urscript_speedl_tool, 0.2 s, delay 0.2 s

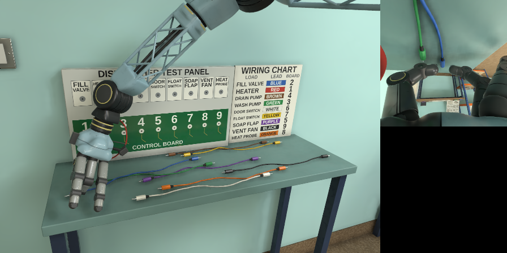R -308 426 640, -36 89 -29, 51 -8 -86, 22, tips 0 -24 158, 30 125 157, 0 22 160, -30 125 157. Camera 450, 1 34 94, 100 -3 0

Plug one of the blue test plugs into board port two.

speedl(in_tool([0.017, -0.002, 0.025, 0.00, 0.00, 0.00]), a=5)
rq_move(232)
set_thumb([0.000, 0.020, 0.000])
set_index([0.000, 0.000, 0.000])
set_middle([0.000, -0.021, 0.000])
set_ring([0.000, 0.000, 0.000])
